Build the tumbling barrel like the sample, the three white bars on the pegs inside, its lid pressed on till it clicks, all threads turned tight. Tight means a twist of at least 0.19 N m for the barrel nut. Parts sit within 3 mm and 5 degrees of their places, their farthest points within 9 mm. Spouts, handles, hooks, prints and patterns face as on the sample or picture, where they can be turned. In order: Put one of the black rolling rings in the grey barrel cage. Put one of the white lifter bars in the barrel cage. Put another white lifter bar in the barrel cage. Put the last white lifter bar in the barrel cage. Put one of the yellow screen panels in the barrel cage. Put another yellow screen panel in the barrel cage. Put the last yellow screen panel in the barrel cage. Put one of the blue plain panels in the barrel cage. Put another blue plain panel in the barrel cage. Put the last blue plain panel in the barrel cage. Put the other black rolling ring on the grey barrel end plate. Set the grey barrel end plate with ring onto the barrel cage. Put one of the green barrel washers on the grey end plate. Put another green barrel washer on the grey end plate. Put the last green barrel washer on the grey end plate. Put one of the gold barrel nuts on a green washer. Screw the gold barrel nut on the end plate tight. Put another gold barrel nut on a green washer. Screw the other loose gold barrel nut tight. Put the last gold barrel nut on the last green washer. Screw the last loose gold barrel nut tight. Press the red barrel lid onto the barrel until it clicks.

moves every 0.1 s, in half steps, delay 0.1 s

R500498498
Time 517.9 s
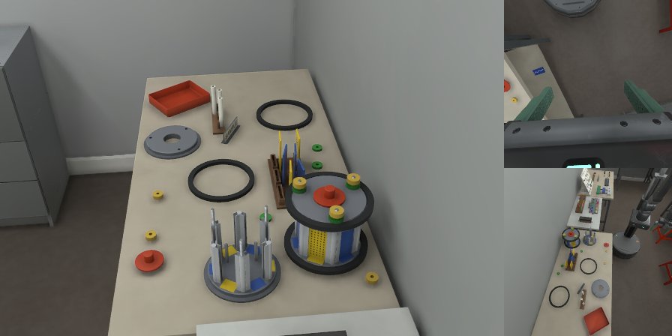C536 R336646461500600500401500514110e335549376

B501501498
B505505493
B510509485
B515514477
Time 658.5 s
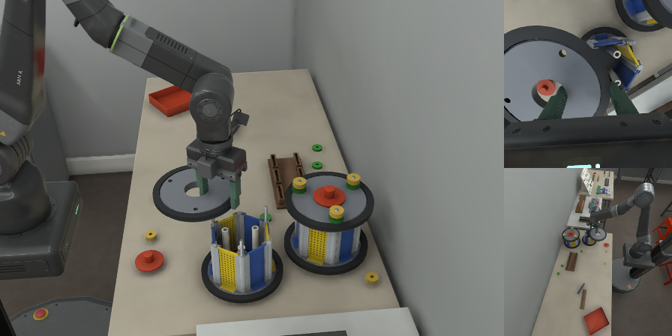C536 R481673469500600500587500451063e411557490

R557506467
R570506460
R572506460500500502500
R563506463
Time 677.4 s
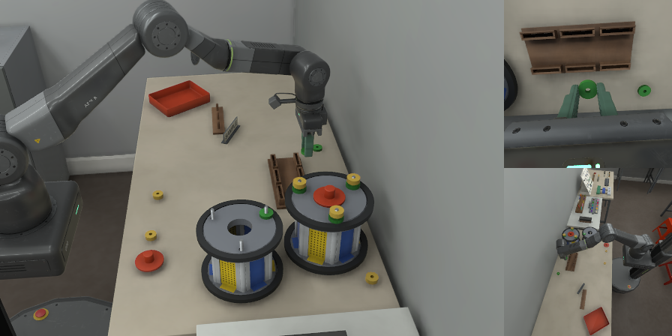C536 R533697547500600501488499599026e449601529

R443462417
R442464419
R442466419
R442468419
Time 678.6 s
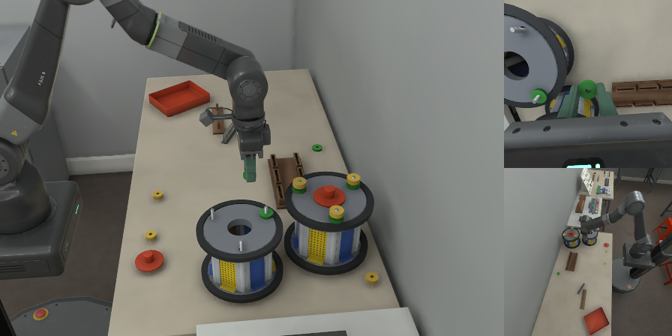C536 R495676493500600501488499599026e421563500

R442474419
R446478425
R457486442
R471494461498500500500
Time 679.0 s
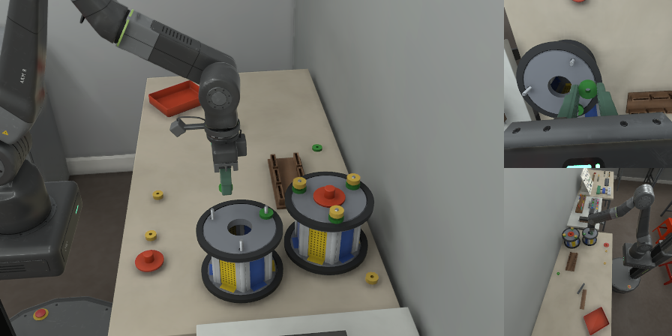C536 R483671476500600501488499599026e411557492

R486498481
hold
hold
hold
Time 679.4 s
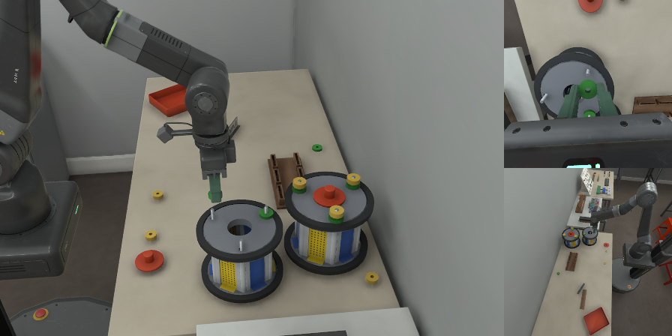C536 R479671471500600500488500599026e408556490

hold
hold
R498500502
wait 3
R488516499
R480532498
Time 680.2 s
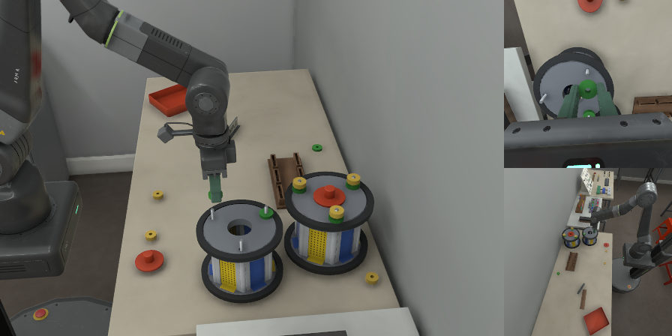C536 R479671471500600500488500599026e408556490

R484534501
R494528501
R498524500
R498520500
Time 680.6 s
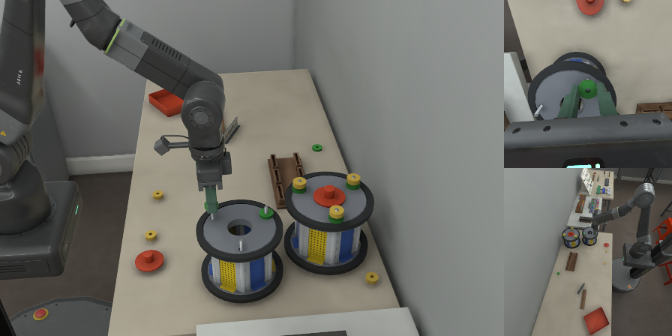C536 R477678471500600500488500599026e411557490

R498512500
hold
hold
hold
R498508500
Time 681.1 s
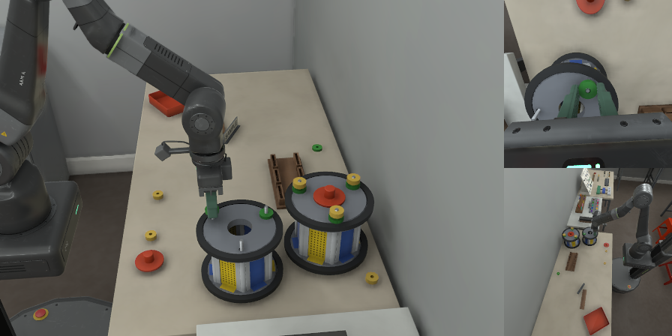C536 R477681471500600500488500599026e413558490

R498520502
R498520502
R498514500500500500515
R498508500
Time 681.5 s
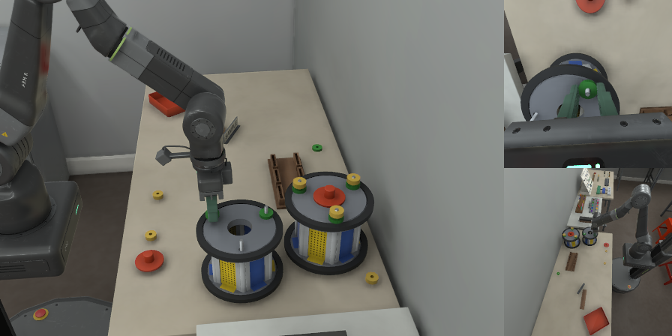C536 R477684471500600500489500599026e415559490

hold
hold
hold
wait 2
R498476500
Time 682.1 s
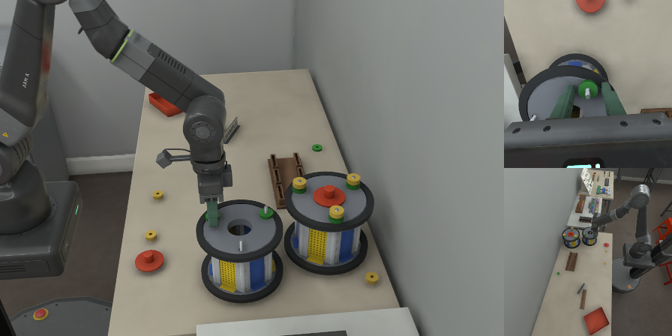C536 R477685471500600500488500599041e416560490

R500452502500500500504
R505450514
R514464529500498498500
R532484555500496498500
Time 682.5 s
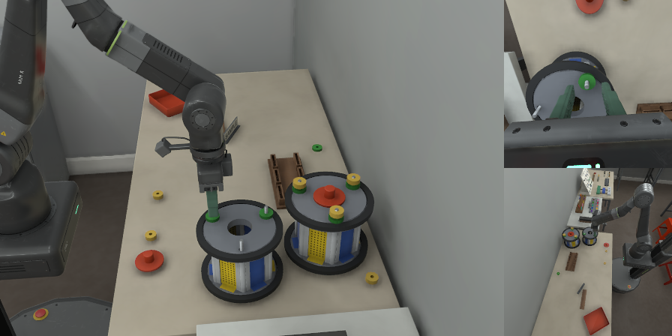C536 R478678472500600500489500599041e411557491

R544504576500494498500
R553516589500494496500
R555520591500494494500
R555522593502494494500
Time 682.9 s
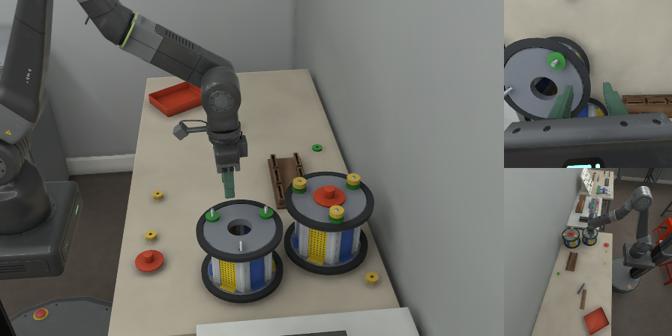C536 R487678487502600500485500599045e415559497

R553524591502494496500
R553524591502494496500
R553524591502494494500
R553526591500494494500
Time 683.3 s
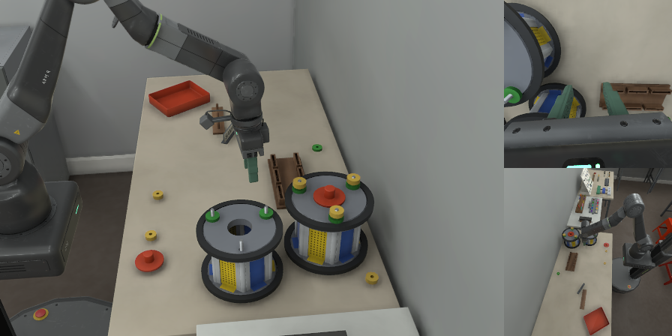C536 R499683507505600501480500598045e424566507

R553526591500494496500
R555528591502494496500
R555528589502494494500
R553528589502494494500
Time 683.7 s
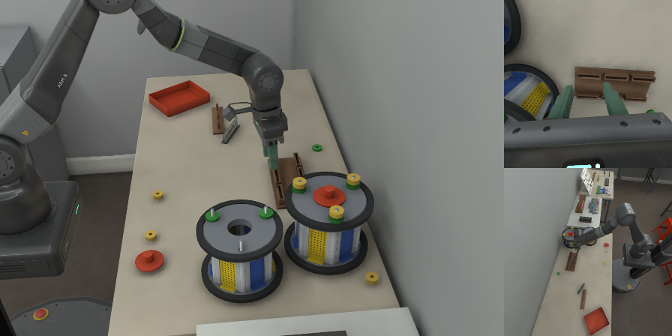C536 R511689527508600502476500597045e433575517

R553528589502494494500
R553530589502492496500
R553530587502494496500
R553532587502494494500
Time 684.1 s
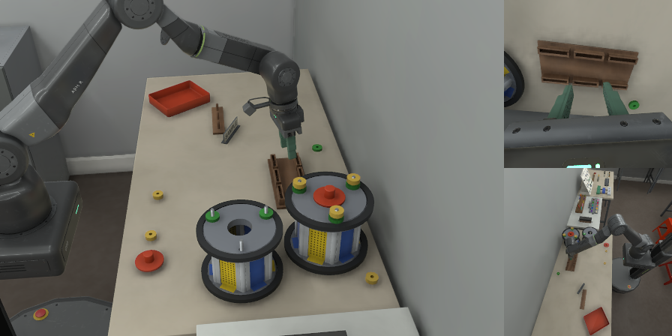C536 R523696547511599503471500596045e441588528

R551532588502494494500
R551534587502494496500
R553536587502494496500
R551538583502494494500
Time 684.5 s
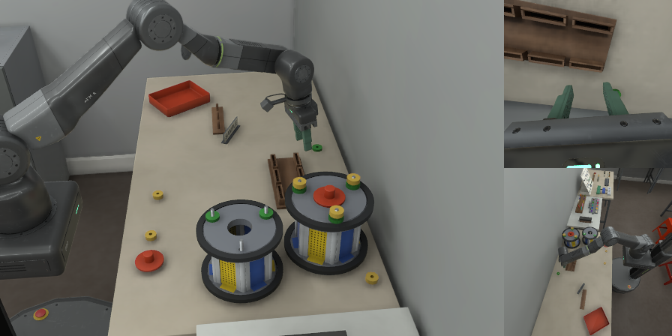C536 R535703567513599505467500594045e447605539

R546538578502494494500
R534534555
R519530532
R509514513
